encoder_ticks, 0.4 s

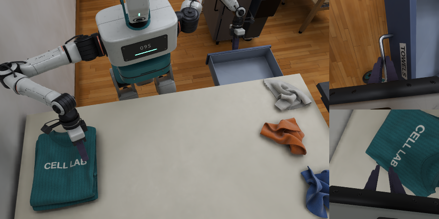R joints 124 78 -111 122 -100 84 120, 460 -381 950, 41 -12 -90, -89 -26 -38, 28. L joints 83 147 -126 94 -53 45 1, 18 609 697, 42 -8 -91, 89 -16 42, 12. Torso joints 279. Base. Camera 830 -144 1871, -44 14 -89, 34 94 -2
3456,2934,787,3432,915,2998,3408,28,2996,3718,618,3113,1451,2564,2058,12,279,0,0,2048

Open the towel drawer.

3447,2934,806,3431,919,3007,3406,28,2972,3714,613,3097,1493,2566,2013,2,275,0,0,2048
